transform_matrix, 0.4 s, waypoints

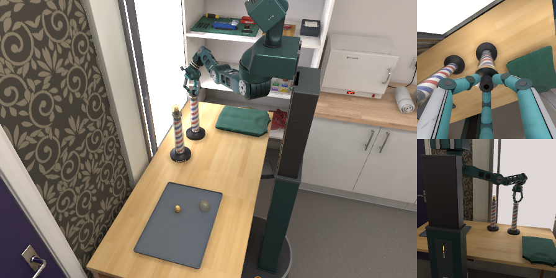R 500 -425 339, 0 0 -100, -83 -56 0, 27, tips 0 -22 152, 19 11 152, -19 11 152. Base. Camera -56 1059 1271, 23 -73 -64, -96 -29 -1
matrix: 0.563 -0.826 0.000 0.500 -0.826 -0.563 0.003 -0.425 -0.002 -0.001 -1.000 0.339; gripper: 0.027; thumb: 0.000 -0.022 0.152; index: 0.019 0.011 0.152; middle: -0.019 0.011 0.152
base: 0.000 0.000 0.000

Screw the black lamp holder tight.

matrix: 0.467 -0.884 0.001 0.500 -0.884 -0.467 0.004 -0.425 -0.003 -0.003 -1.000 0.339; gripper: 0.007; thumb: 0.000 -0.013 0.148; index: 0.007 0.004 0.146; middle: -0.007 0.004 0.146
